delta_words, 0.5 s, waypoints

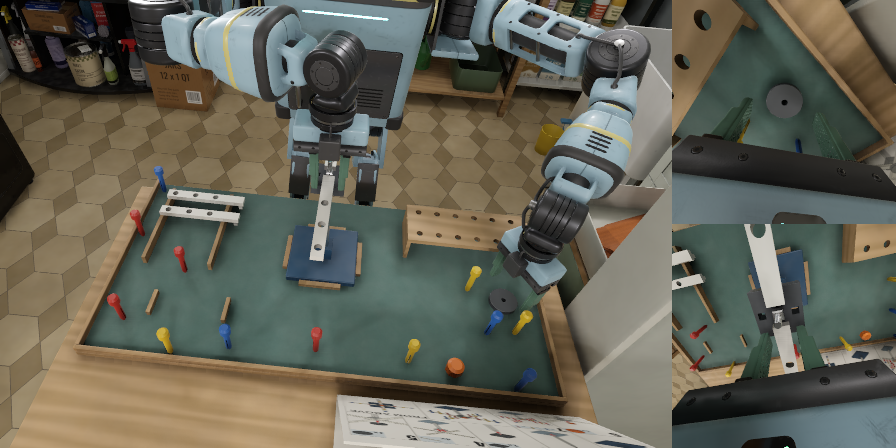R 22 529 562, 1 100 -3, 100 -1 -6, 34. L 388 726 494, 0 100 0, 43 0 -90, 79. Base. Camera 1630, 5 75 66, 100 -7 0

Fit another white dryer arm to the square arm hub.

R left 5 up 48 away 4 cw 2 B500500500
